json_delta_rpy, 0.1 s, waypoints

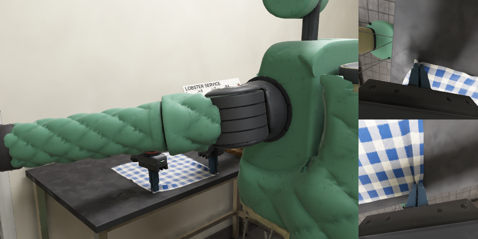R 516 -137 14, 1 -9 -100, 2 -100 9, 2. L 542 129 14, -9 0 -100, 100 1 -9, 2. Base. Camera -459 852 583, 74 -62 -25, -64 -77 -1

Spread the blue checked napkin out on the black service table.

{"right": {"position": {"x": 0.5, "y": 0.4, "z": -1.6}, "rotation": {"roll": 2.6, "pitch": -0.1, "yaw": 0.0}, "grip": 0.00}, "left": {"position": {"x": -0.1, "y": 2.9, "z": -1.7}, "rotation": {"roll": 0.1, "pitch": -2.4, "yaw": 0.6}, "grip": 0.05}}
